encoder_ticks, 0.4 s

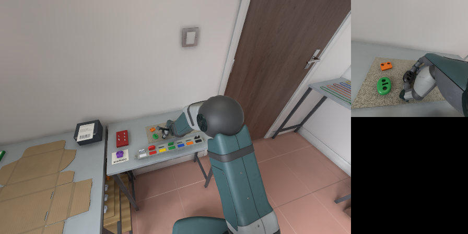R joints -29 37 110 -12 40, 580 323 1, 2 45 -89, 100 -4 0, 21, tips 16 22 106, 17 72 107, 6 44 67. Torso joints 507. Base. Head 7 44. Camera 21 183 683, 71 9 -69, 12 -99 0
1721,2473,3300,1908,2505,21,16,22,106,17,72,107,6,44,67,507,0,0,2048,2129,2548

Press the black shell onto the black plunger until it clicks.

1724,2497,3367,1706,2705,18,16,23,105,17,69,106,6,44,66,507,0,0,2048,2130,2548
